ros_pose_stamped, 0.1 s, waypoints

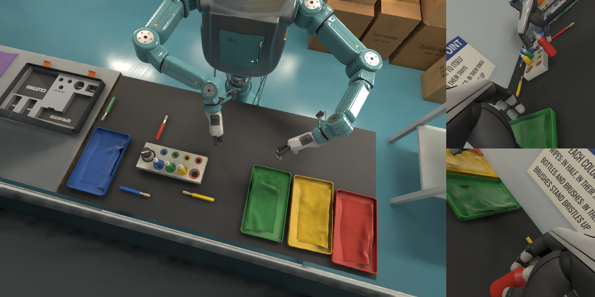R 557 -20 123, 0 0 -100, 97 25 0, 22, tips 15 25 124, 22 62 126, 4 63 125. L 581 272 142, 14 -14 -98, -46 87 -18, 64, tips 15 -7 124, 21 -86 125, 4 -86 125. Base. Camera 966 70 1003, -38 -6 -92, -19 98 2
right_pose: {position: {x: 0.5569, y: -0.0201, z: 0.1231}, orientation: {x: -0.613, y: -0.790, z: 0.001, w: 0.000}}
right_gripper: {position: 0.0224}
right_thumb: {thumb_x: 0.0152, thumb_y: 0.0248, thumb_z: 0.1243}
right_index: {index_x: 0.0218, index_y: 0.0618, index_z: 0.1258}
right_middle: {middle_x: 0.0043, middle_y: 0.0627, middle_z: 0.1253}
left_pose: {position: {x: 0.5812, y: 0.2722, z: 0.1424}, orientation: {x: -0.242, y: 0.965, z: -0.083, w: 0.051}}
left_gripper: {position: 0.0639}
left_thumb: {thumb_x: 0.0152, thumb_y: -0.0074, thumb_z: 0.1240}
left_index: {index_x: 0.0214, index_y: -0.0864, index_z: 0.1253}
left_middle: {middle_x: 0.0038, middle_y: -0.0863, middle_z: 0.1251}
base: {forward: 0.0000, left: 0.0000, turn_left: 0.000}

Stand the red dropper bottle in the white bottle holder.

right_pose: {position: {x: 0.5968, y: -0.0365, z: 0.1241}, orientation: {x: -0.640, y: -0.769, z: 0.001, w: 0.000}}
right_gripper: {position: 0.0083}
right_thumb: {thumb_x: 0.0170, thumb_y: 0.0419, thumb_z: 0.1196}
right_index: {index_x: 0.0201, index_y: 0.0504, index_z: 0.1218}
right_middle: {middle_x: 0.0046, middle_y: 0.0570, middle_z: 0.1232}
left_pose: {position: {x: 0.5817, y: 0.2719, z: 0.1418}, orientation: {x: -0.242, y: 0.965, z: -0.083, w: 0.050}}
left_gripper: {position: 0.0638}
left_thumb: {thumb_x: 0.0152, thumb_y: -0.0077, thumb_z: 0.1240}
left_index: {index_x: 0.0213, index_y: -0.0859, index_z: 0.1253}
left_middle: {middle_x: 0.0038, middle_y: -0.0860, middle_z: 0.1250}
base: {forward: 0.0001, left: 0.0000, turn_left: 0.000}
